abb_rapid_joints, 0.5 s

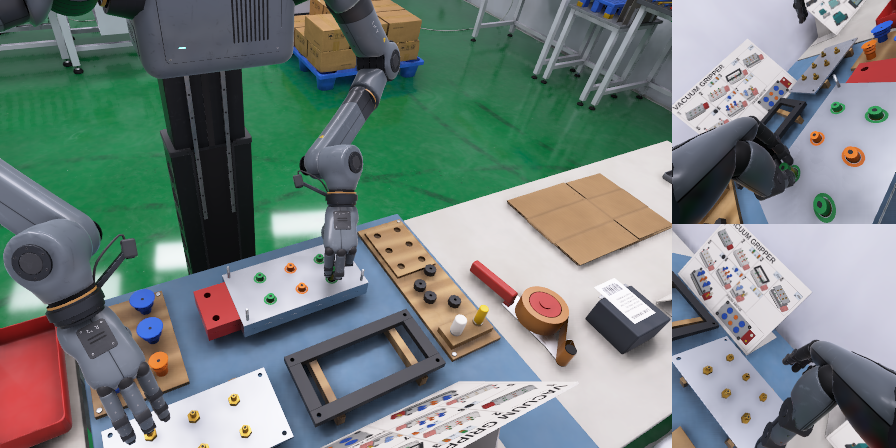R joints 35 78 -68 111 34 -32 55, 556 -286 193, 0 1 -100, 97 25 0, 96, tips 17 -13 122, 29 106 123, 6 107 125, -18 107 121. L joints -10 43 -50 117 -11 -44 45, 390 117 91, 6 -2 -100, -92 38 -6, 6, tips 17 -36 123, 24 -58 125, 6 -59 124, -14 -43 56. Torso joints 859. Base. Camera 937 -230 821, -62 39 -68, 46 88 9
T_ROB_R: MoveAbsJ [34.8,78.3,-68.4,110.5,34.4,-31.9,55.2], vmax, fine, tool0;
T_ROB_R: g_MoveTo 96.0;
T_ROB_R: Set_thumb [16.9,-12.7,121.9];
T_ROB_R: Set_index [29.1,106.0,123.5];
T_ROB_R: Set_middle [5.6,107.1,124.6];
T_ROB_R: Set_ring [-18.0,106.9,121.0];
T_ROB_L: MoveAbsJ [-10.3,42.6,-49.7,116.7,-10.6,-44.1,45.4], vmax, fine, tool0;
T_ROB_L: g_MoveTo 6.1;
T_ROB_L: Set_thumb [16.8,-35.9,123.0];
T_ROB_L: Set_index [24.5,-58.1,124.8];
T_ROB_L: Set_middle [5.6,-58.8,124.1];
T_ROB_L: Set_ring [-13.6,-43.3,56.1];
Set_torso [858.9];
Set_base [0.0,0.0,0.0];

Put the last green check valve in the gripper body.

T_ROB_R: MoveAbsJ [34.9,78.2,-68.5,110.4,34.5,-31.9,55.1], vmax, fine, tool0;
T_ROB_R: Set_thumb [16.8,-12.7,121.9];
T_ROB_R: Set_index [29.1,105.9,123.5];
T_ROB_R: Set_middle [5.6,107.0,124.6];
T_ROB_R: Set_ring [-18.0,106.8,121.1];
T_ROB_L: MoveAbsJ [-9.9,42.6,-50.2,115.4,-11.3,-43.1,46.4], vmax, fine, tool0;
T_ROB_L: g_MoveTo 0.0;
T_ROB_L: Set_thumb [19.2,-53.0,116.7];
T_ROB_L: Set_index [23.5,-48.7,121.6];
T_ROB_L: Set_middle [5.6,-50.5,120.3];
T_ROB_L: Set_ring [-13.4,-42.8,56.2];
Set_base [0.0,0.1,0.0];
